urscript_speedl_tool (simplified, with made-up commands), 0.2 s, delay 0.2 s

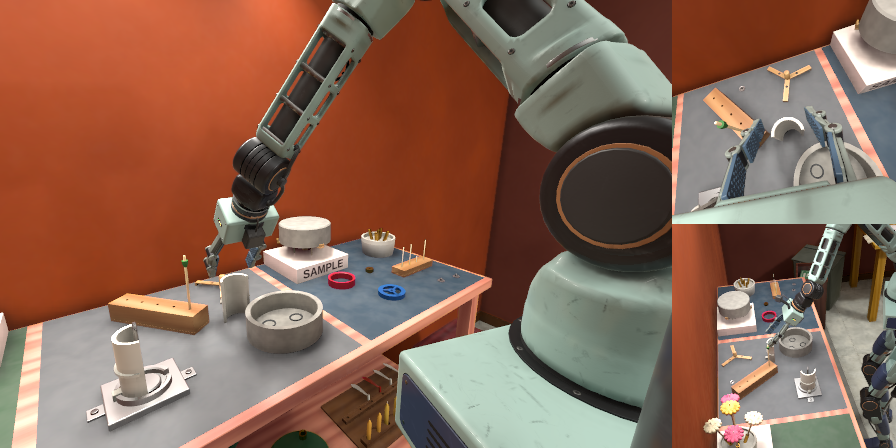R -219 260 646, -38 78 50, 79 -1 61, 73. Base. Camera 389, 0 26 97, 100 -1 0

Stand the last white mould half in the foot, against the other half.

speedl(in_tool([-0.012, 0.001, 0.015, 0.00, 0.00, 0.00]), a=5)
rq_move(121)
set_base([0.000, 0.000, 0.00])
